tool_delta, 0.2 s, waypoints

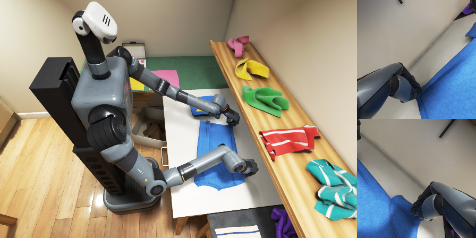R 397 863 377, 13 99 3, 97 -13 21, 0, tips 13 44 123, 23 44 123, 6 54 126, -13 48 121. L 392 883 689, 12 99 -2, -97 13 19, 0, tips 13 -43 123, 23 -45 123, 6 -56 126, -13 -48 121. Base. Camera 1721, 4 77 64, 100 -5 0

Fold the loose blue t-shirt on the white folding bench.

R501497496500500500500t510538479i499482490m500485492r499501500 L500502500501501500500t510463479i499519490m500516492r500500500 B500500500
